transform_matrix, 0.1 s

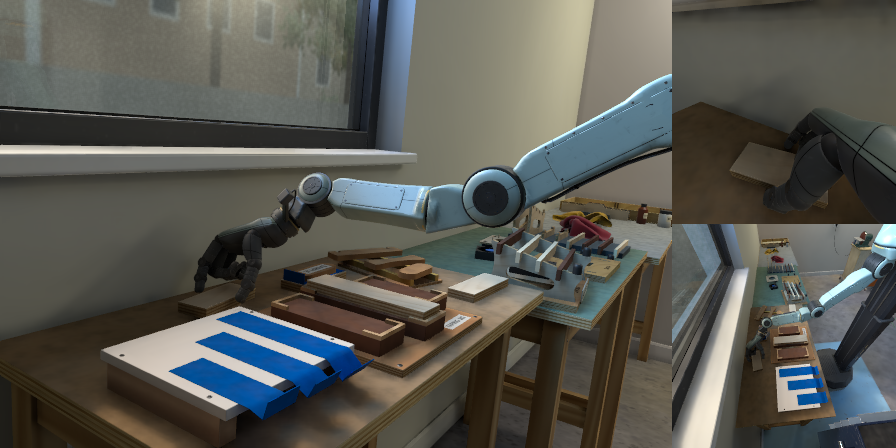R 856 201 -20, -6 54 -84, 100 10 0, 49, tips 19 9 149, 19 103 150, 8 53 90, -13 49 79. Base. Camera 162 986 304, 49 -85 -18, -86 -51 8
matrix: -0.081 0.995 -0.056 0.856 0.835 0.098 0.542 0.201 0.544 -0.003 -0.839 -0.020; gripper: 0.049; thumb: 0.019 0.009 0.149; index: 0.019 0.103 0.150; middle: 0.008 0.053 0.090; ring: -0.013 0.049 0.079
base: 0.000 0.000 0.000

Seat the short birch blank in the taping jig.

matrix: -0.081 0.995 -0.054 0.856 0.837 0.097 0.539 0.200 0.541 -0.002 -0.841 -0.027; gripper: 0.050; ring: -0.013 0.049 0.080
